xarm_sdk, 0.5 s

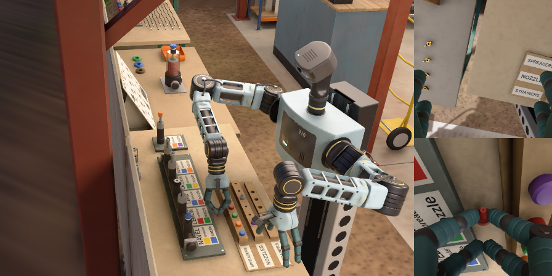R 419 -1 913, 12 39 -91, -92 39 5, 6, tips 19 -11 130, 19 11 131, -19 7 128, -19 -6 129. L 463 401 1126, 0 0 -100, 0 -100 0, 112, tips 19 66 131, 19 -66 131, -19 -66 131, -19 66 131. Base. Camera 1113 1166 2076, -40 -74 -54, -89 45 5
right.set_servo_cartesian([419.4, -0.8, 912.7, 176.8, 23.8, -114.6])
right.set_gripper_position(44)
right.move_thumb(18.6, -10.6, 130.2)
right.move_index(18.6, 11.5, 130.5)
right.move_middle(-18.6, 7.1, 128.5)
right.move_ring(-18.6, -6.3, 128.7)
left.set_servo_cartesian([462.5, 401.3, 1125.8, 180.0, 0.1, 0.1])
left.set_gripper_position(850)
left.move_thumb(18.6, 66.1, 131.0)
left.move_index(18.6, -66.1, 131.0)
left.move_middle(-18.6, -66.1, 131.0)
left.move_ring(-18.6, 66.1, 131.0)
base.move(0.0, 0.0, 0.0)

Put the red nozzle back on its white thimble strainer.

right.set_servo_cartesian([424.7, -8.2, 974.4, 180.1, 15.1, -101.9])
right.set_gripper_position(1)
right.move_thumb(18.5, -2.5, 127.3)
right.move_index(18.6, -1.9, 124.5)
right.move_middle(-18.6, -1.3, 125.4)
right.move_ring(-18.6, 2.0, 124.6)
left.set_servo_cartesian([462.3, 401.3, 1126.0, 180.0, 0.1, 0.1])
base.move(0.0, -0.1, 0.0)
